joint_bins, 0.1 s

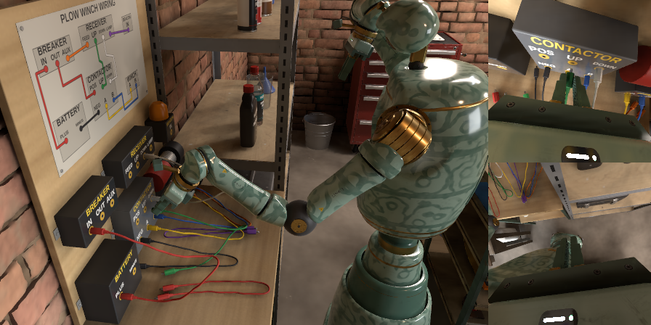R joints 131 36 -66 136 -98 118 -133, 264 -105 418, 32 12 -94, 35 -94 0, 6. L joints 42 17 5 85 37 -99 37, 642 411 139, 62 17 -77, 26 -96 0, 14. Torso joints 355. Base. Camera 64 1118 794, 35 -79 -50, -92 -40 0

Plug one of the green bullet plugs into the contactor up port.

128 128 128 128 128 128 128 19 131 128 127 123 127 132 127 0 128 128 128 128
